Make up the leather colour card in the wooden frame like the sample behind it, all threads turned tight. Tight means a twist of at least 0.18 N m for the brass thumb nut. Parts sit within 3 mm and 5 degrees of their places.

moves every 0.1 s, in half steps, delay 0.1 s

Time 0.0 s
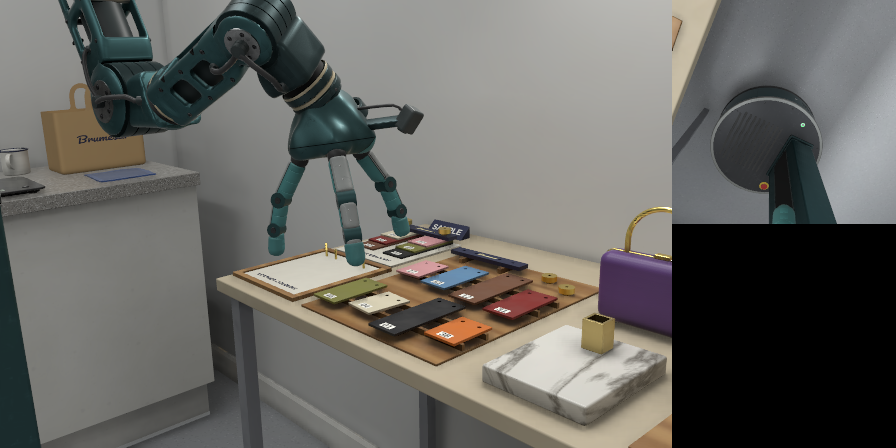C514 R497545424509599489421501439148t500416653i573542653m427542653e432507463

hold
R501502516501496497500t500506500i495497500m505497500
R503504541501488494500t500512500i490494500m510494500
R506506570501478490500t500511500i490494500m510494500
R507508594501472487500t500509500i491495500m509495500
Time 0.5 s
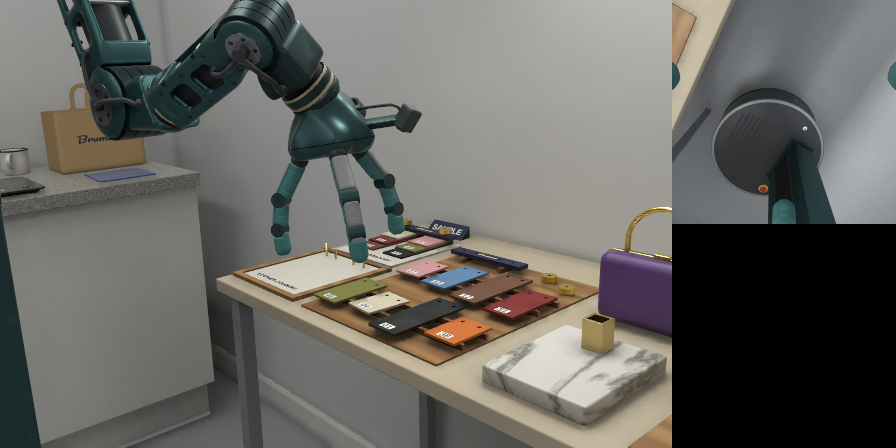C514 R498546429513599490424503435133t500425653i565538653m435537653e431508465

R507510608502468484500t500506500i491495500m509495500
R507512611501468483500t500505500i491495500m509495500
R504512610501468483500t500505500i491495500m509495500
R501512610501466483500t500507500i491495500m509495500
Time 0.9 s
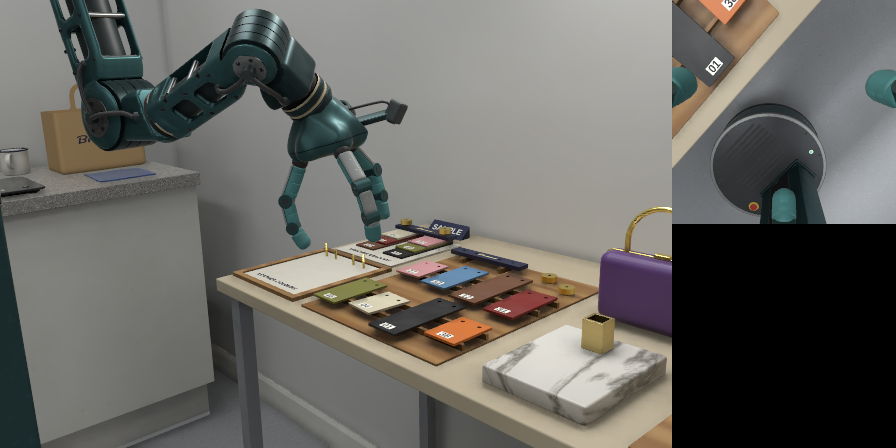C514 R500548452525597494442511419111t500433653i554531653m446531653e424513476

R499512607501466483500t500508500i490494500m510494500
R495512604502468484500t500508500i490494500m510494500
R492510604502468484500t500508500i490494500m510494500
R488510602501468483500t500508500i496498500m504498500
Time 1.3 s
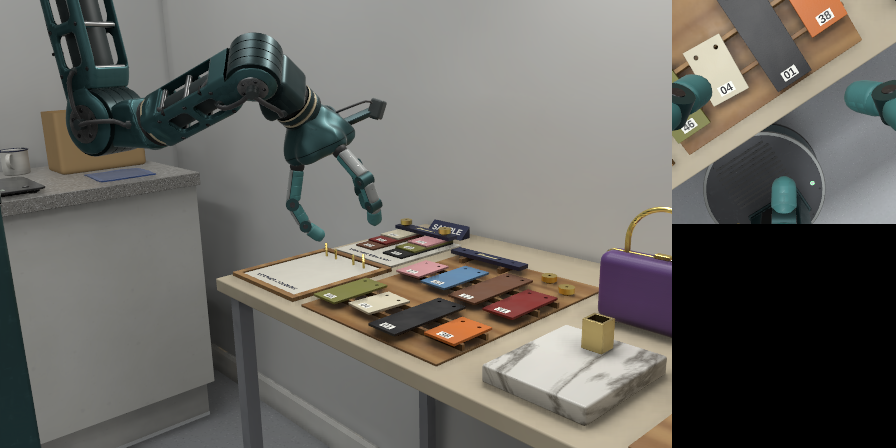C514 R500550474537593502464516408087t500443653i543525653m457525653e415515485

R486512601502468482500t500508500i496498500m504498500
R482512599503468483500t500510500
R479510595503468483500t500504499i492495498m508495498
R477510592503468483500t500514497i480489494m520489494
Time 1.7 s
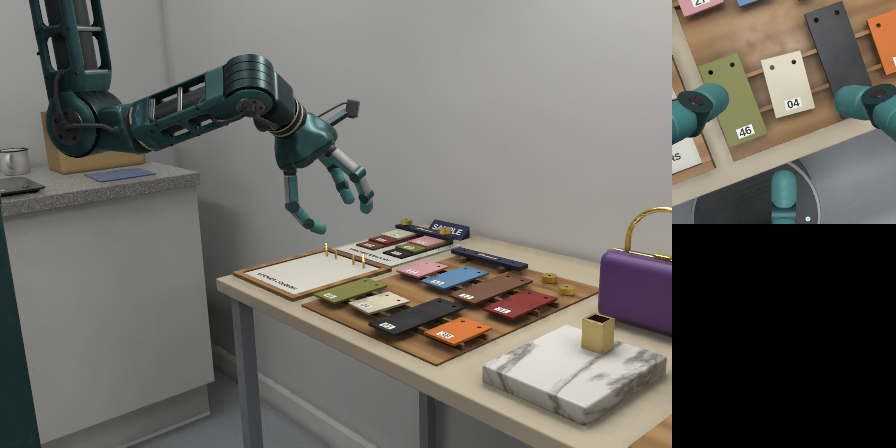C514 R497552496547588512489520403072t500454653i538522653m462522653e406516490

R472512591503468483500t500504499i497498499m503499499
R469512588505470482500t500499501i507504502m493504502
R468512586504470481500
R464512584506472479500
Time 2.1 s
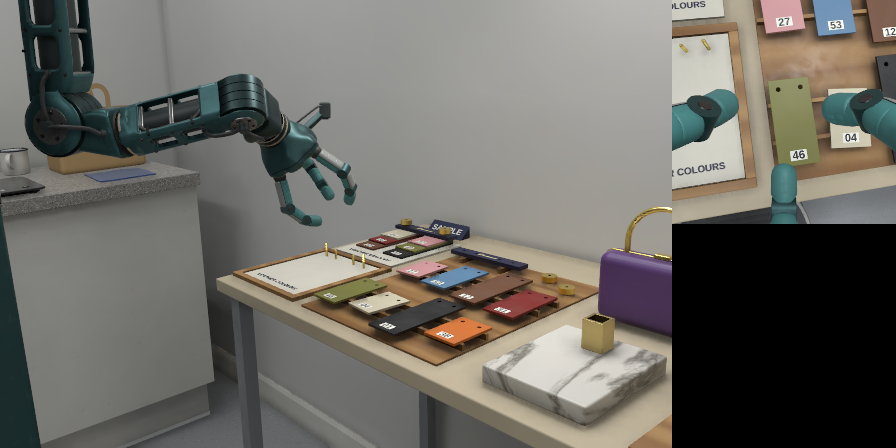C514 R491555515553581525513521403063t500458652i533519652m467519652e398516491

R461512582507472481500
R458510578507472481500
R458510578507472481500
R456510575507472481500
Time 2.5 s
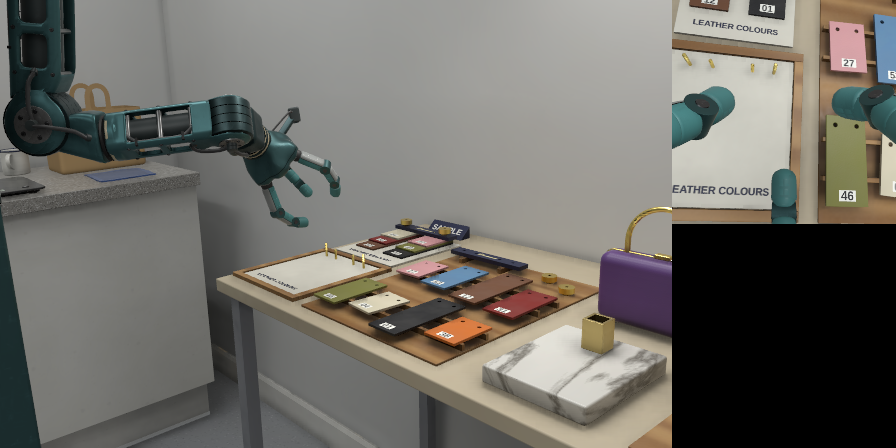C514 R483557533558572539535521409069t500457653i537521653m463521653e391515489

R457510572506474479500
R457510569507476478500
R464510558506482484500
R473506542504486488500
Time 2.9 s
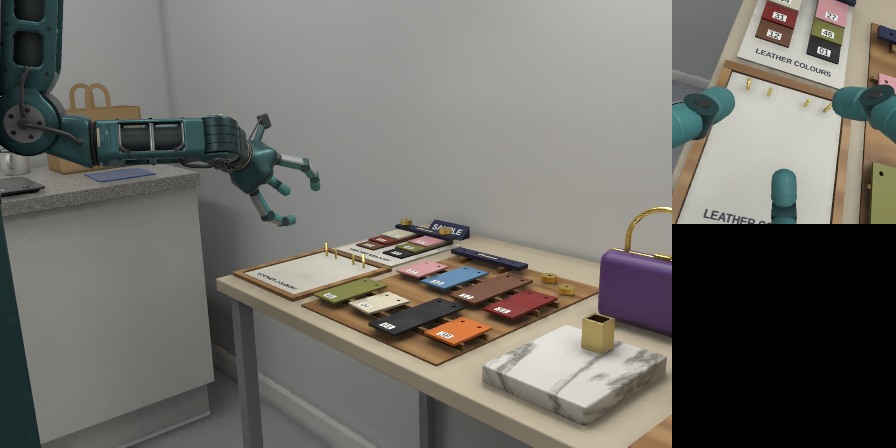C514 R474559548560561552554518418069t500457653i537521653m463521653e387514485

R485504524502492492500
R495502511502496496500
R499500503
hold
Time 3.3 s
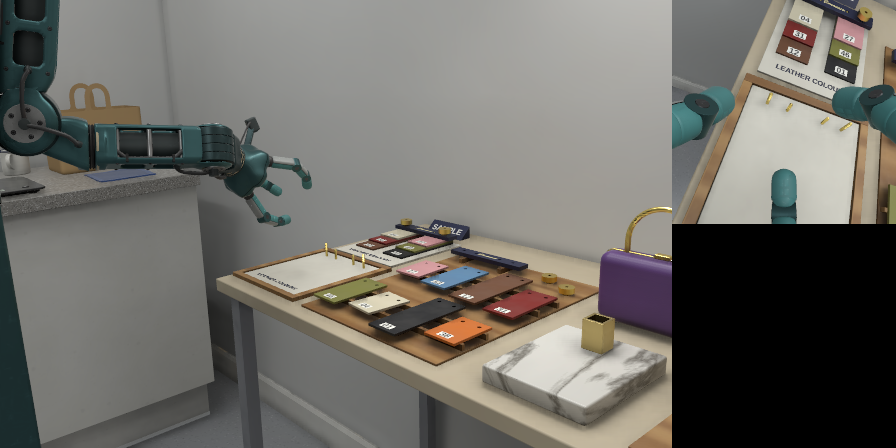C514 R471559553560557556559516421069t500457653i537521653m463521653e387514483

hold
B500500498
B500500495
B499500489
B499500482
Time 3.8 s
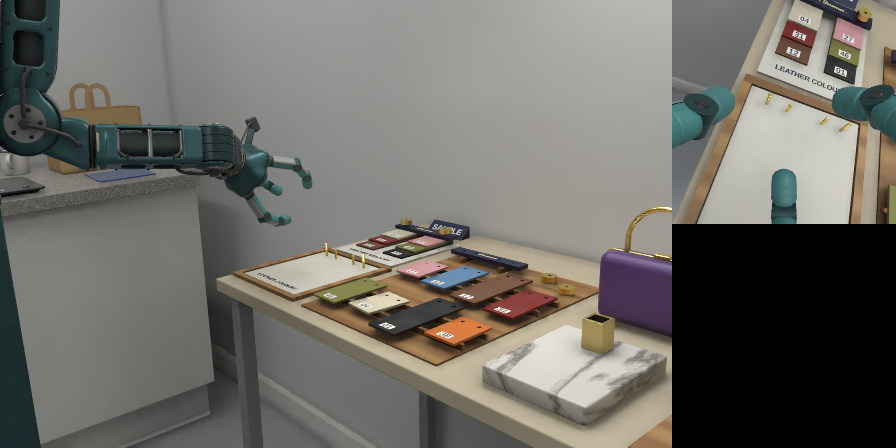C514 R472559553560557556558517420069t500457653i537521653m463521653e387514483

B499500476
B499500470
R502500499 B499500465
B498500460
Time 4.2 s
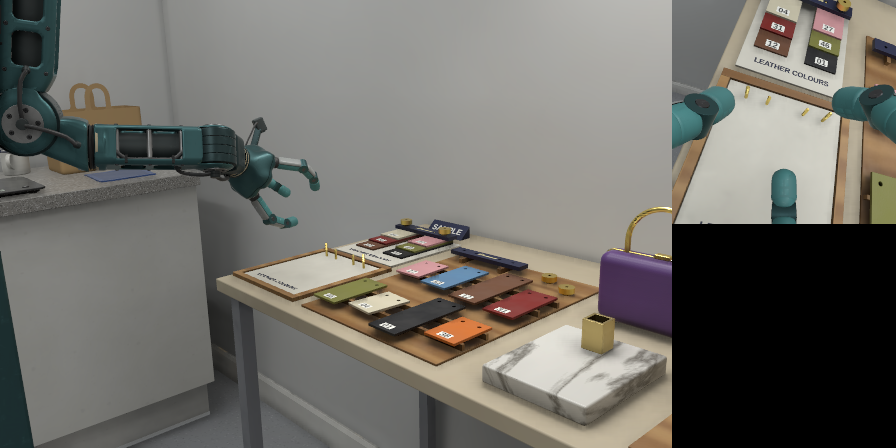C514 R476559547564557552553517417069t500457653i537521653m463521653e387514483

B498500455
R499500498 B498500450
B498500445
B497500441
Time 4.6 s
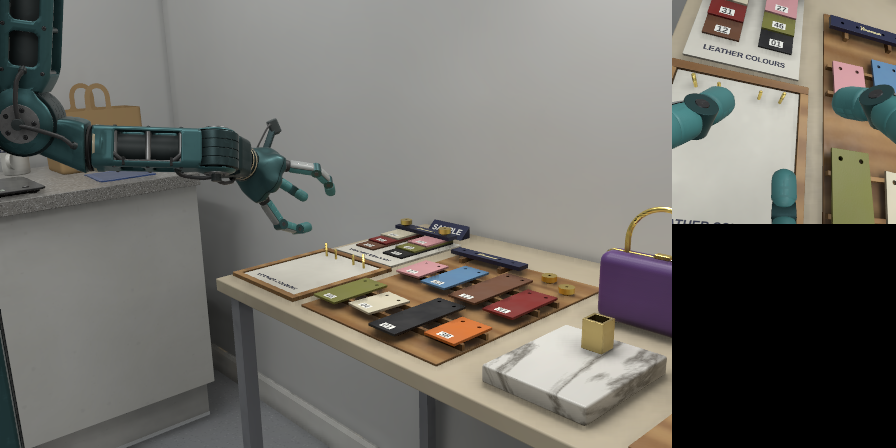C514 R484559534570557543542517411069t500457653i537521653m463521653e388514483

B497500436
B497500432
B497500429
B496500426
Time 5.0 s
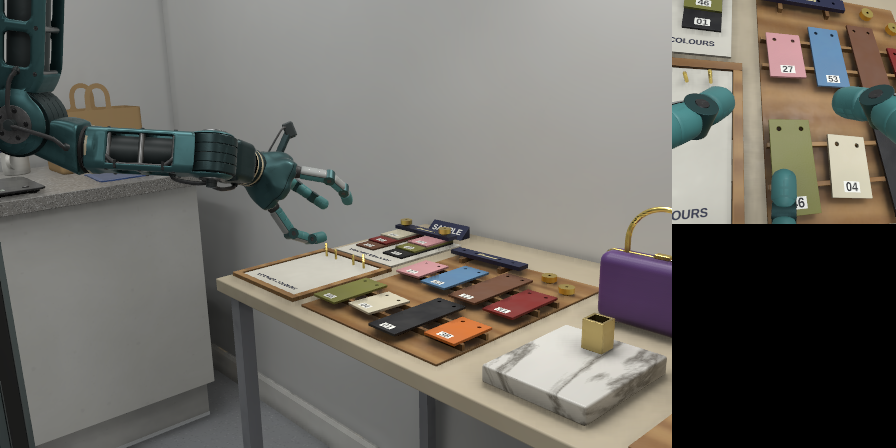C514 R491559515576557530525517405069t500457653i537521653m463521653e387514483

B496500422
B497500419
B497500416
R502500499 B496500415
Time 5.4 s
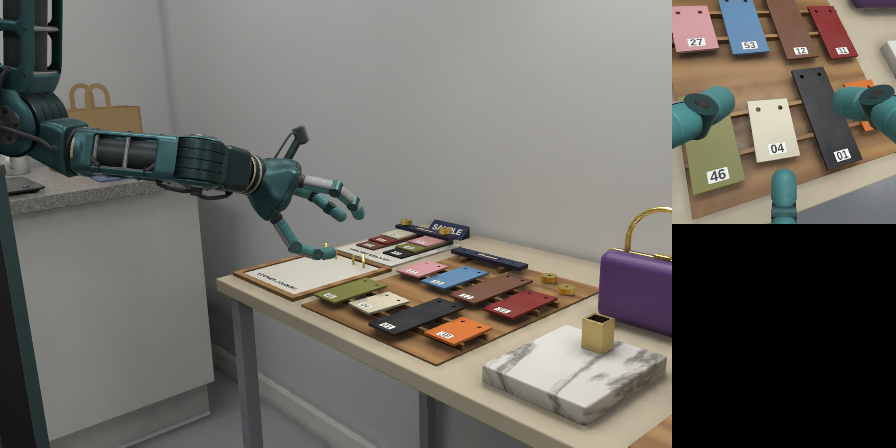C514 R496559491581557512503517401069t500457653i537521653m463521653e387514482

B496500413
B496500412
B496500410
B496500410
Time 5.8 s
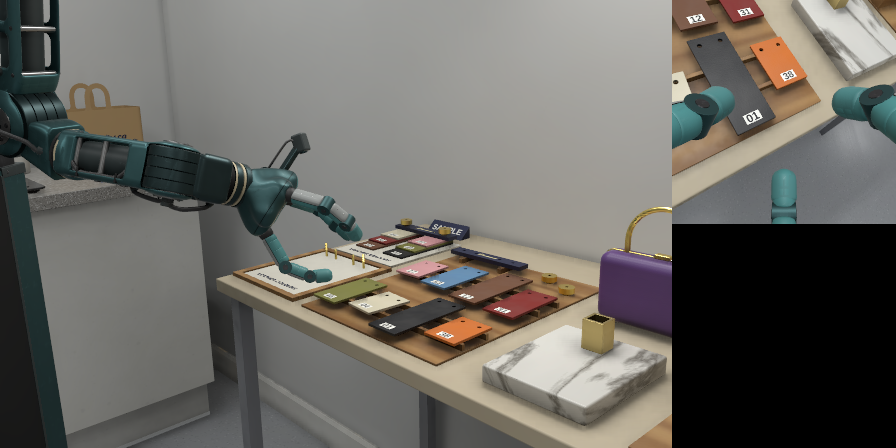C514 R495559463582557491478517404069t500457653i537521653m463521653e387514481

B496500410
B496500411
B496500411
B496500411
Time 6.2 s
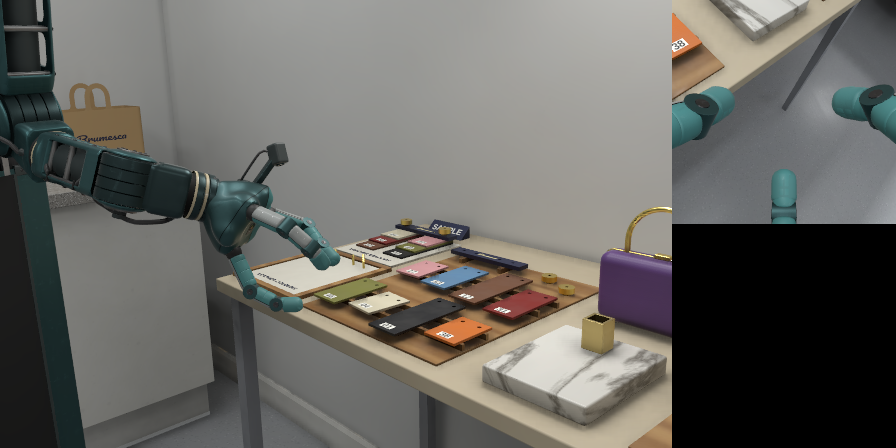C514 R486559435577557471454517413069t500457653i537521653m463521653e387514481

B496500413
B496500416
B496500418
B496500420
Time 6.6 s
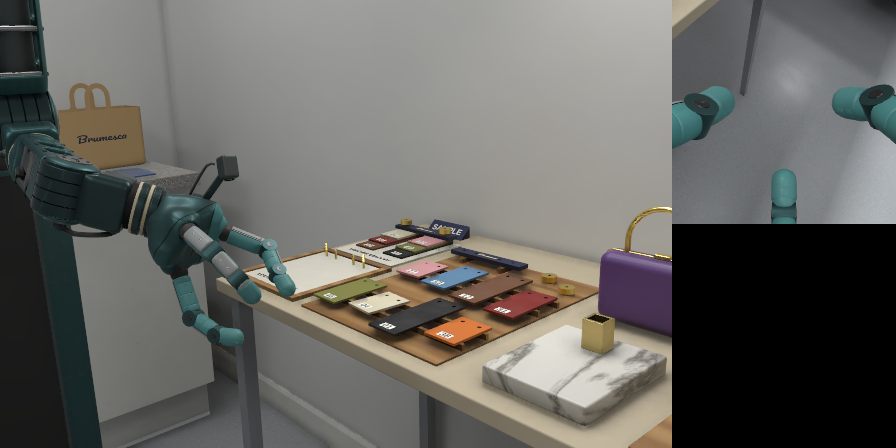C514 R471559411567557453434517427069t500457653i537521653m463521653e386514480

B496500423
B497500426
B497500430
B497500434
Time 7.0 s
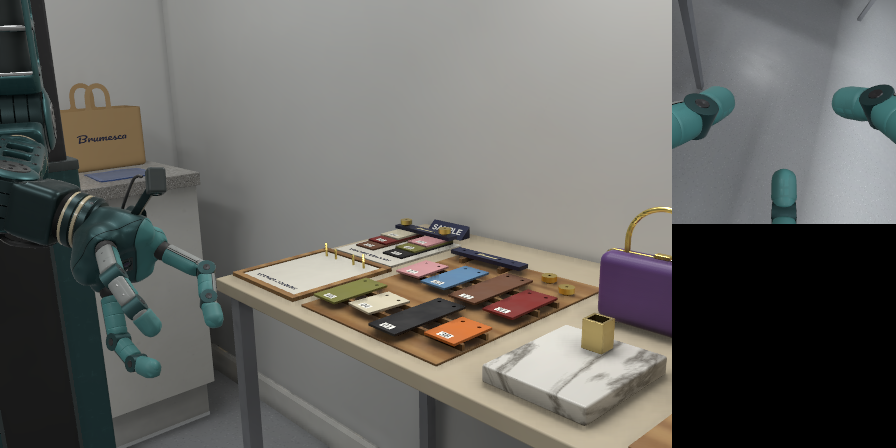C514 R452559394554557439419517444069t500457653i537521653m463521653e386514480

B497500439
B497500443
R501500502 B497500448
B498500452
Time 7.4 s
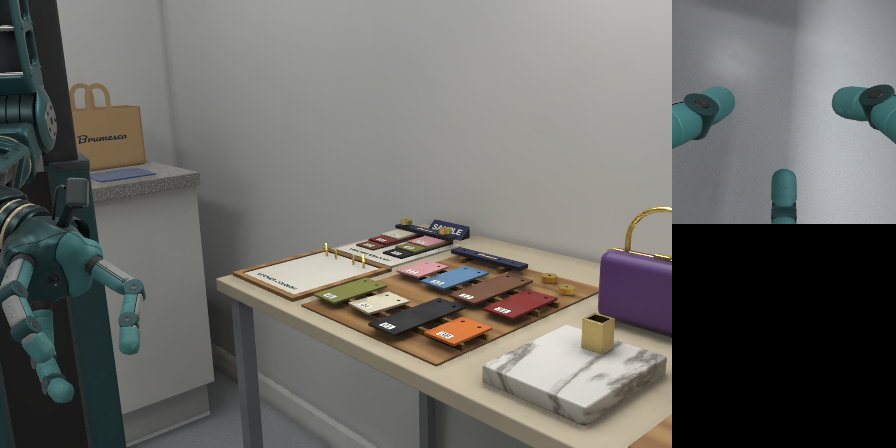C514 R435559383542557430410517459069t500457653i537521653m463521653e385514480

B498500457
B498500463
B498500469
B499500474
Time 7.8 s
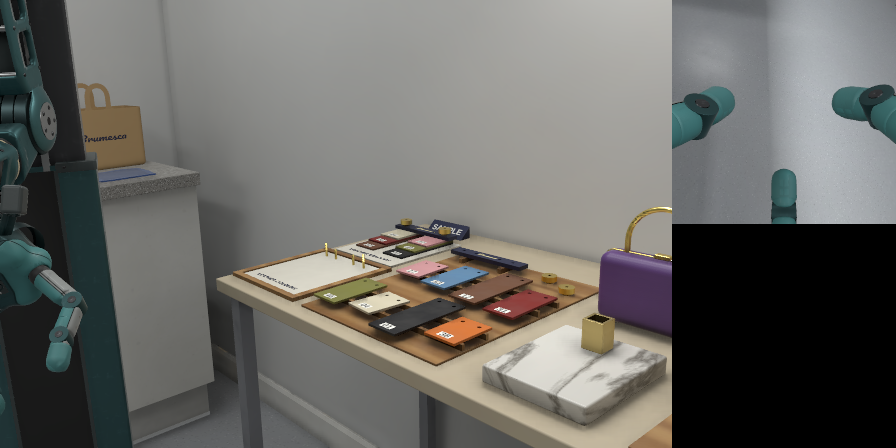C514 R422559378533557425406517471069t500457653i537521653m463521653e385514480

B499500480
B499500486
R503500501 B499500492
hold
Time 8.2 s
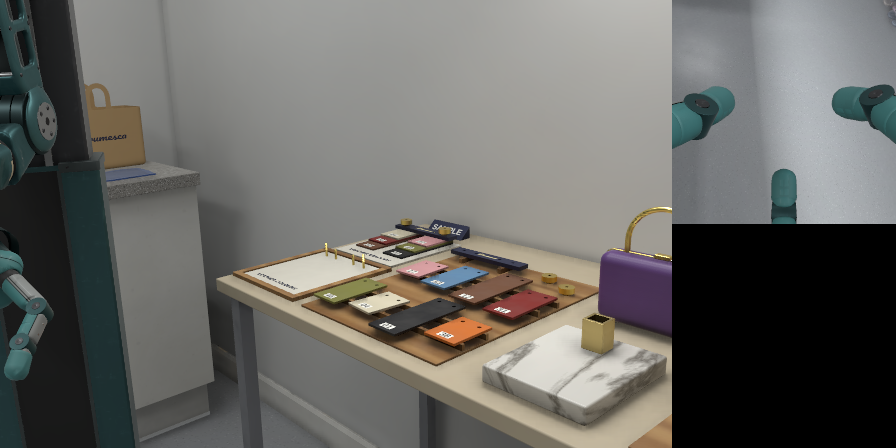C514 R415559376528557423404517477069t500457653i537521653m463521653e385514480

B502500504
B504500511
B506500519
B508500527
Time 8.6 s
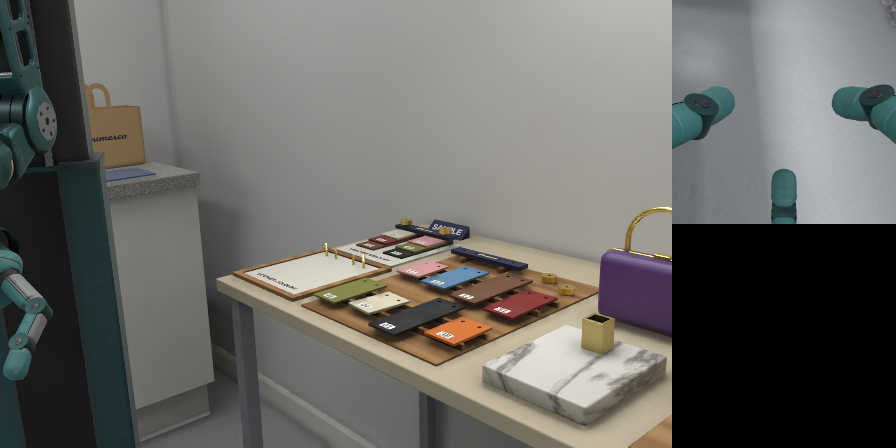C514 R416559375529557423404517477069t500457653i537521653m463521653e385514480

B510500533
B513500540
B515500545
B517501552
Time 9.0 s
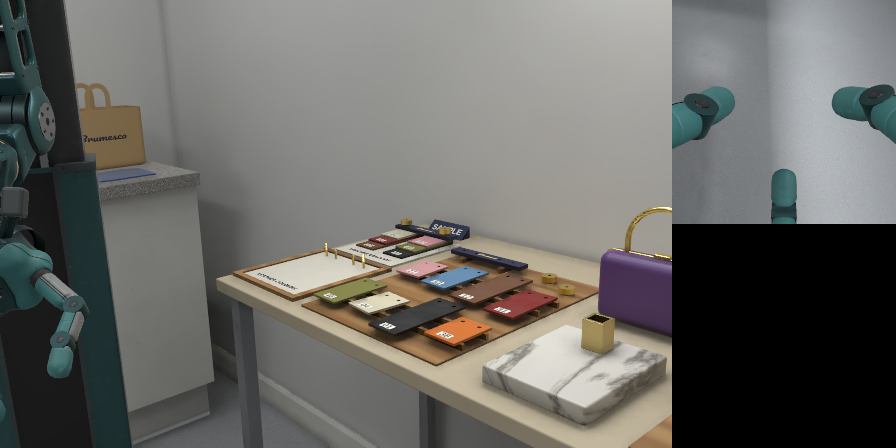C514 R427559375535557426407517468069t500457653i537521653m463521653e386514476

R502500499 B518501557
R503500501 B520501563
B521501567
B523502573
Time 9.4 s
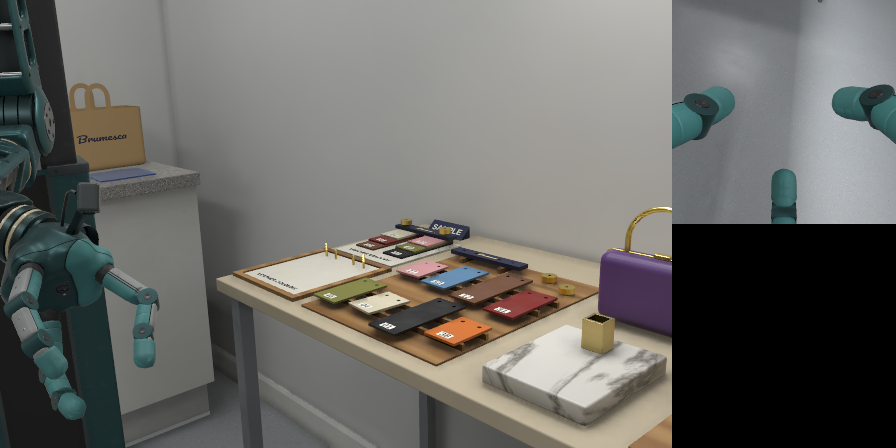C514 R445559377546557432413517454069t500457653i537521653m463521653e389514471

B525502577
B526502579
B526502582
B527502585
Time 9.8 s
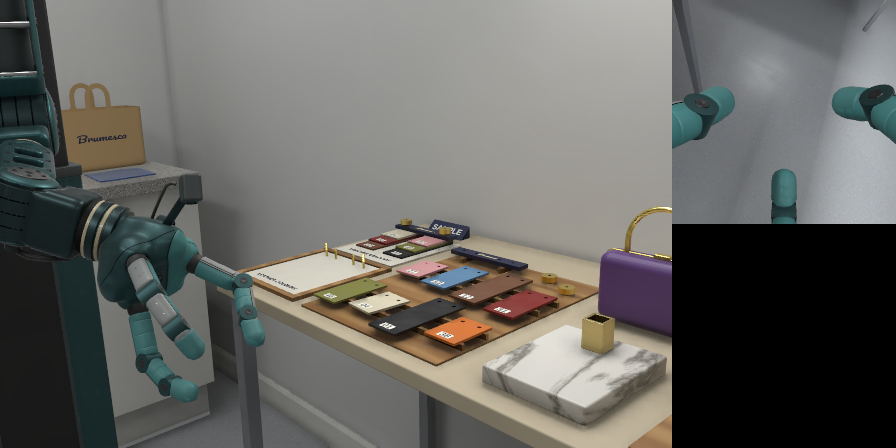C514 R470559384560557444425517436069t500457653i537521653m463521653e395514464

R501500502 B528503587
R501500502500498500500 B529503589
B529503589
B529503587
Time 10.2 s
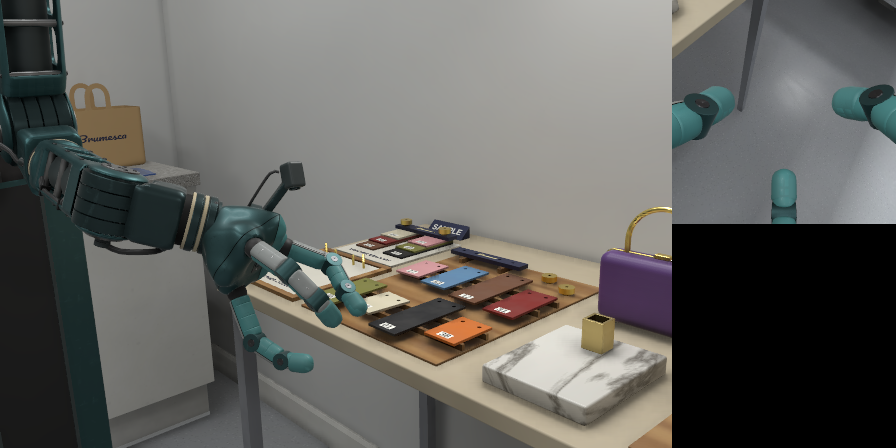C514 R495559399572557461443517419069t500457653i537521653m463521653e403514457

B529503587
B528503585
B528503584
B527503582
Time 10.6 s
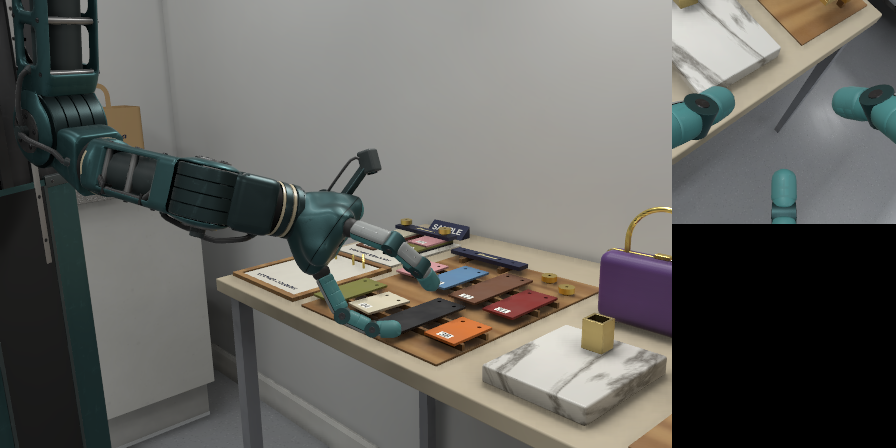C514 R517559421580557481466517407069t500457653i537521653m463521653e413514453

B526502579
B525502575
B524502573
B523502570
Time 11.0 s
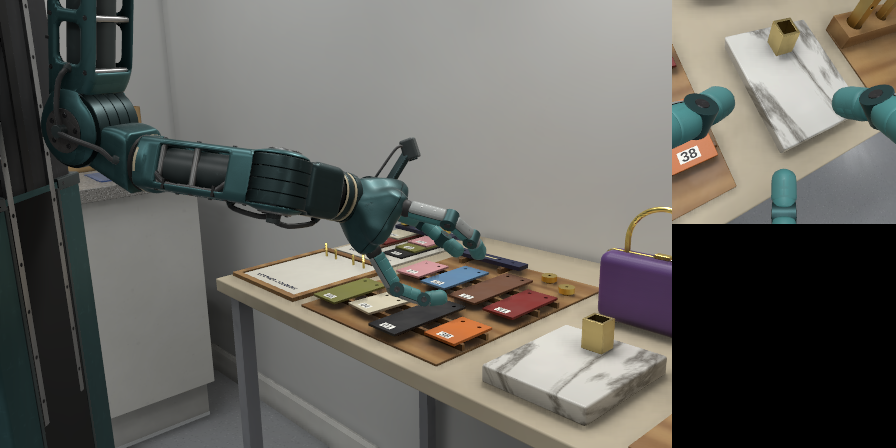C514 R532559444582557500489517402069t500457653i537521653m463521653e423514451

B521502565
B520502559
B518502554
R499500498 B516502548
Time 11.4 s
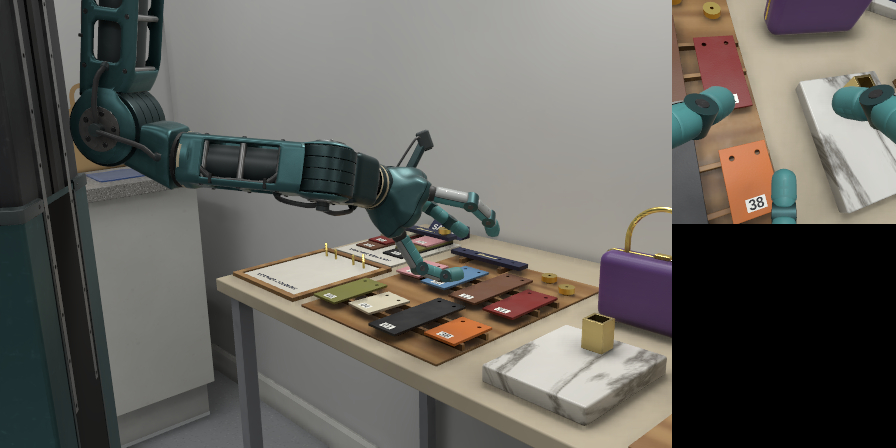C514 R539559466580557516508517402069t500457653i537521653m463521653e431514452

B514502543
B512501537
R500498500500502500500 B510501530
B507501524
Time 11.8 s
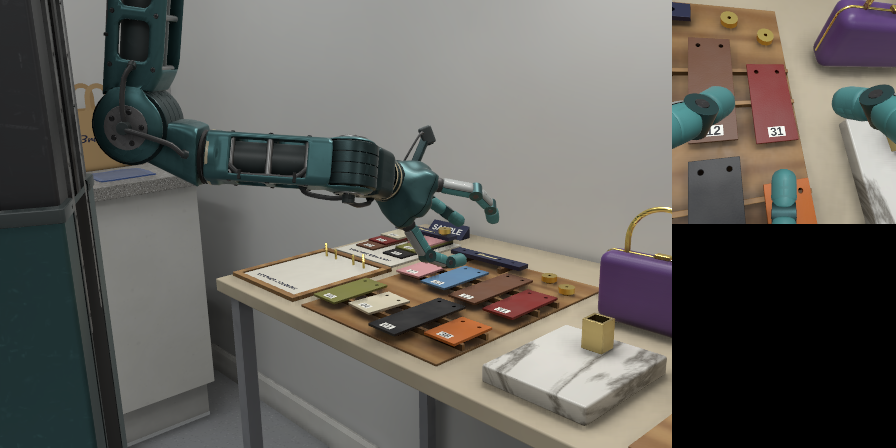C514 R542559481577557526521517404069t500457653i537521653m463521653e436514453

R499500498 B505501518
B503501512
hold
hold
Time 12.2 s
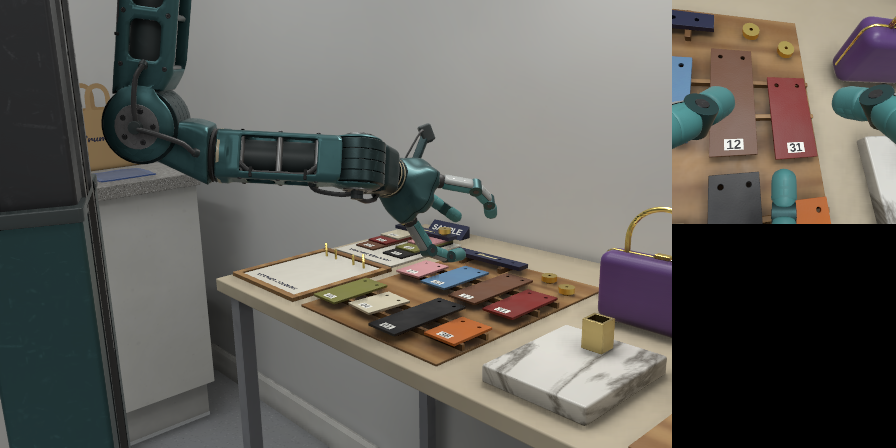C514 R542559487576557530525517405069t500457653i537521653m463521653e438514454

hold
R488500493496500508500 B500500500
R476500489492500517500
R466502484491500526500
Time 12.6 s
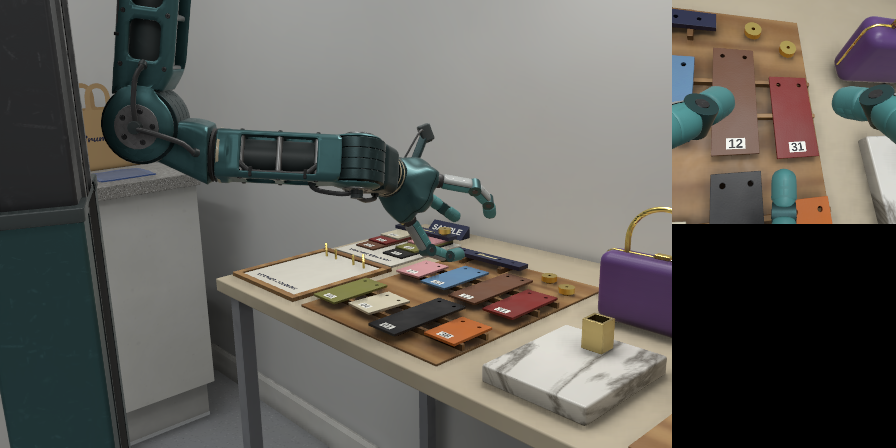C514 R541559487575559529525516404069t500457653i537521653m463521653e438514454

R461506481489502531500
R457510478488502532500
R456516477486500533500
R457520478486500533500
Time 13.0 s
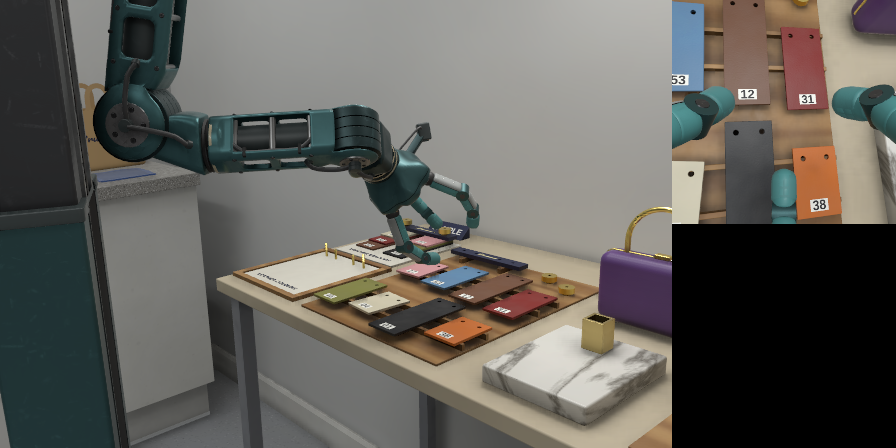C514 R533561483561575524521513403069t500457653i537521653m463521653e435514454

R460524479487502535500
R461530481487502535500
R461534481486500533500
R463538481488500532500
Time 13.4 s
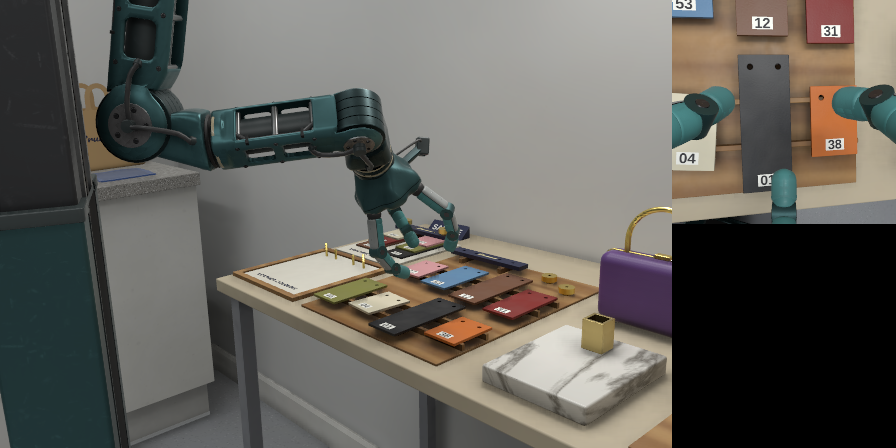C514 R523566478541590516517509402069t500457653i537521653m463521653e437514454

R467536483488502529500
R475530488491502523500
R483522492494500516500
R492512496
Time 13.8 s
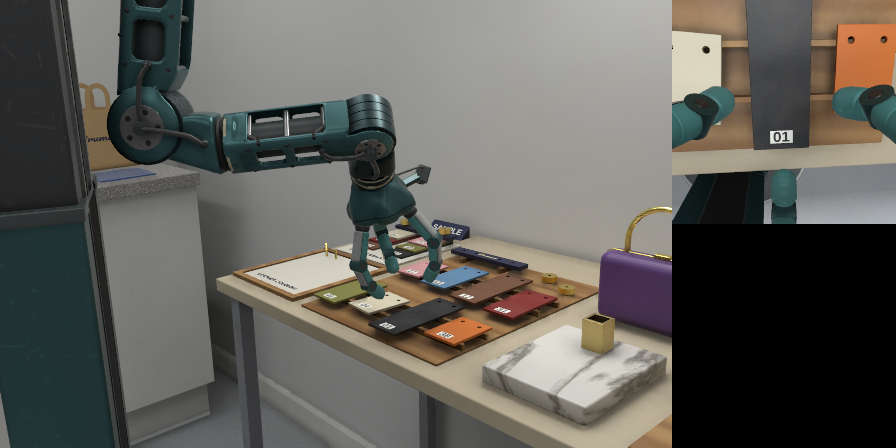C514 R516574474522597508515504401069t500457653i537521653m463521653e440515454

hold
hold
hold
R497522495507500500500
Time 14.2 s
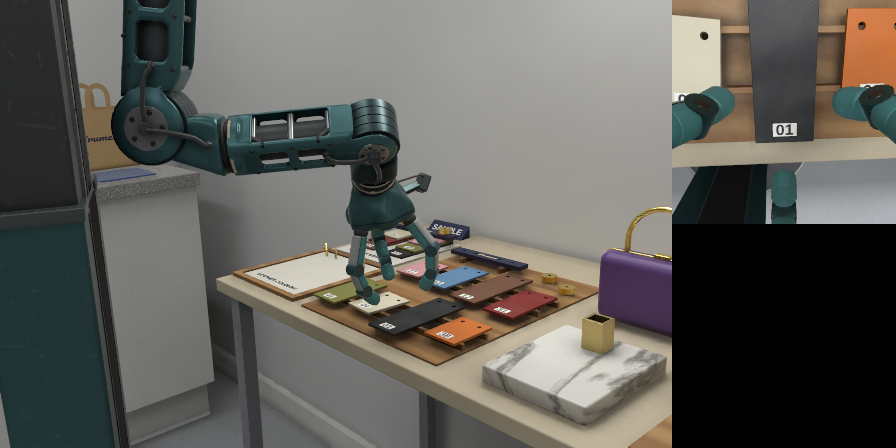C514 R515576474518598507515504401069t500457653i537521653m463521653e441515454

R496542491512500499500
R496550491510500501500
R501544494507498503500
R506532501501500504500
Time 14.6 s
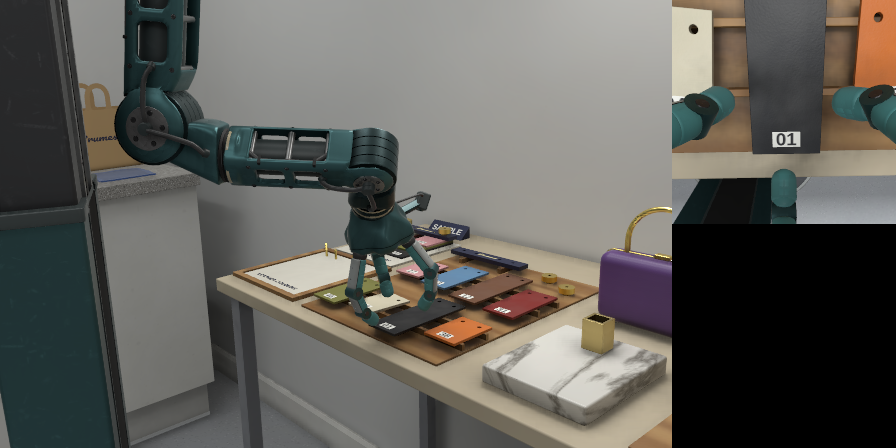C514 R514584473518598513516510402069t500457653i537521653m463521653e442515455

R509520506496500508500
R511512509494500509500
R514506510494500509500
R511504509491500508500
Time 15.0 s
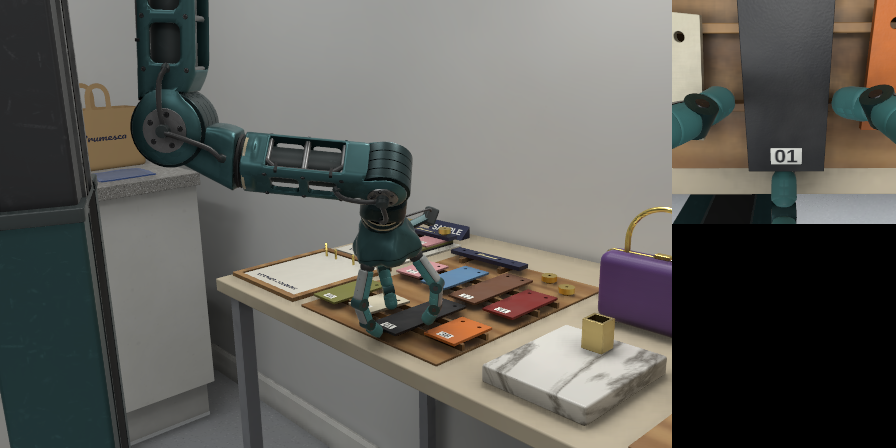C514 R516588474513599511515509402069t500457653i537521653m463521653e447516454

R507504507492500510500
R506506506492500510500
R508504504491500511500
R506504506491500511500
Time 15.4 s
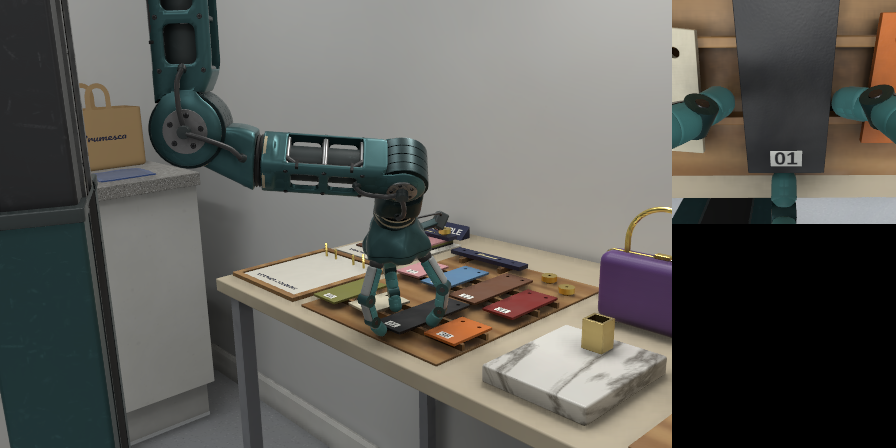C514 R517589475506600504515504401069t500457653i537521653m463521653e452516454

R506504506492500510500
hold
hold
hold
